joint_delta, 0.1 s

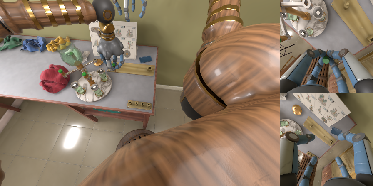R joints 55 107 -85 83 -74 96 -15, 740 -400 1267, 0 0 -100, -70 -71 0, 108, tips 0 -64 178, 64 0 179, 0 64 178, -64 0 179. L joints 5 105 -98 99 -76 86 51, 542 -148 1128, -1 10 -99, 75 -65 -8, 12, tips 0 16 178, 15 0 178, 0 -16 178, -17 0 178. Torso joints 385. Base. Camera 92 -39 1610, 39 -26 -89, -55 -83 0

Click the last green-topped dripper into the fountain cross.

R500500500500500500500501t500500500i500500500m500500500r500500500 L521508506457506518438488t500472480i461500469m500541468r540500468 B500500500
